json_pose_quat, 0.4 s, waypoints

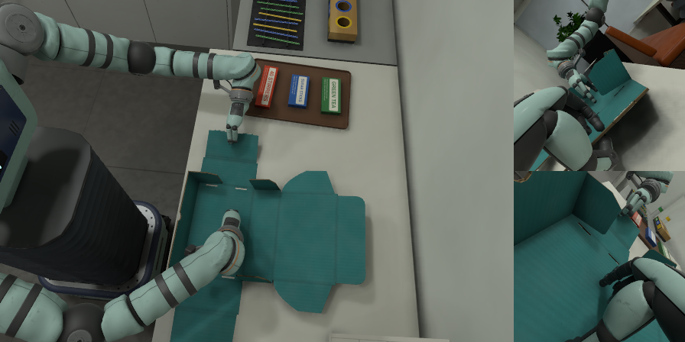R 558 -43 13, 0 2 -100, 10 99 2, 54, tips 15 -7 102, 13 82 105, 5 37 62. L 531 209 25, -1 -42 -91, 2 91 -42, 3, tips 15 -25 91, 15 -46 92, 5 -36 62. Base. Camera 623 -301 941, -1 42 -91, 99 10 3
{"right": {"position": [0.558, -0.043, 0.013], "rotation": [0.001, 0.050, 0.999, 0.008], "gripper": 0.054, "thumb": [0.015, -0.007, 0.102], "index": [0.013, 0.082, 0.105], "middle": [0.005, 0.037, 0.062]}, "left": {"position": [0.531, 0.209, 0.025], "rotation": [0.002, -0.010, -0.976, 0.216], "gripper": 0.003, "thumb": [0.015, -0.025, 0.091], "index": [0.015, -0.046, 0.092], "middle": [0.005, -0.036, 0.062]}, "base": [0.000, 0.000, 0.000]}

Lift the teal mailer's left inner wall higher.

{"right": {"position": [0.558, -0.044, 0.005], "rotation": [-0.001, 0.056, 0.998, -0.001], "gripper": 0.039, "thumb": [0.017, -0.006, 0.102], "index": [0.014, 0.074, 0.107], "middle": [0.005, 0.037, 0.061]}, "left": {"position": [0.532, 0.198, 0.036], "rotation": [0.003, -0.009, -0.976, 0.216], "gripper": 0.000, "thumb": [0.016, -0.033, 0.087], "index": [0.017, -0.039, 0.087], "middle": [0.005, -0.036, 0.060]}, "base": [0.000, 0.000, 0.001]}
